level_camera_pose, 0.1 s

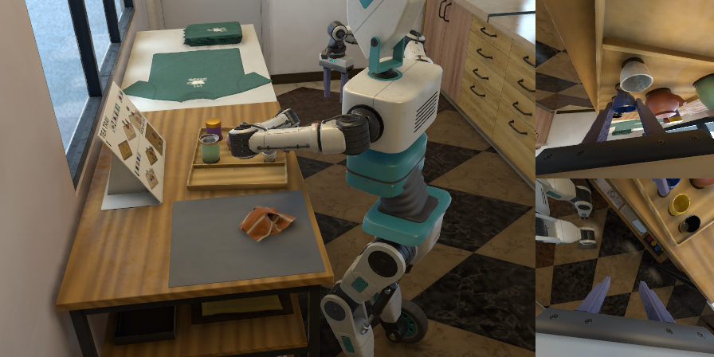R 234 883 1983, 0 100 0, -71 0 70, 67. L -24 988 1841, -26 66 71, -94 0 -34, 52. Base. Camera 1872, -2 53 85, 100 3 0
R559721746500600500429500570067 L494747710474566571406500466052 B500500500

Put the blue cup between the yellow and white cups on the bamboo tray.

L494747710474565571406500466048
